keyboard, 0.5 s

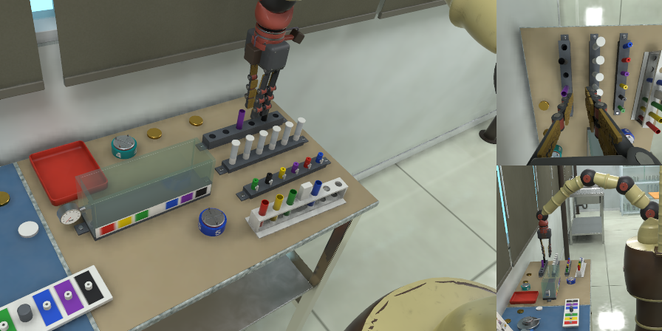R 126 657 888, 1 100 -1, 59 -2 -81, 26. Camera 782, 11 69 71, 99 -16 0

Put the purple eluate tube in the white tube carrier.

> a20 f14 w26 e1
